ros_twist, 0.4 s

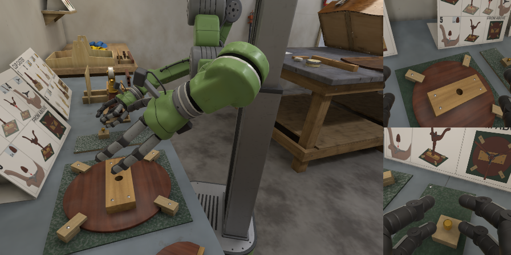R 468 132 82, 59 64 -49, 74 -68 0, 27, tips 18 -21 146, 18 22 147, -18 21 147, -18 -21 147. L 207 493 252, 80 -13 -58, -1 -98 21, 126, tips 18 74 147, 18 -74 147, -18 -74 147, -18 74 147. Base. Camera 27 859 484, 11 -87 -48, -99 -15 4

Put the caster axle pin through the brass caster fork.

right_twist: {linear: {x: 0.022, y: 0.023, z: -0.051}, angular: {x: 0.00, y: 0.00, z: -0.02}}
right_gripper: {position: 0.027}
right_thumb: {thumb_x: 0.000, thumb_y: 0.000, thumb_z: 0.000}
right_index: {index_x: 0.000, index_y: 0.000, index_z: 0.000}
right_middle: {middle_x: 0.000, middle_y: 0.000, middle_z: 0.000}
right_ring: {ring_x: 0.000, ring_y: 0.000, ring_z: 0.000}
left_twist: {linear: {x: 0.001, y: 0.000, z: 0.000}, angular: {x: 0.00, y: 0.00, z: 0.00}}
left_gripper: {position: 0.126}
left_thumb: {thumb_x: 0.000, thumb_y: 0.000, thumb_z: 0.000}
left_index: {index_x: 0.000, index_y: 0.000, index_z: 0.000}
left_middle: {middle_x: 0.000, middle_y: 0.000, middle_z: 0.000}
left_ring: {ring_x: 0.000, ring_y: 0.000, ring_z: 0.000}
cmd_vel: {linear: {x: 0.000, y: 0.000}, angular: {z: 0.000}}
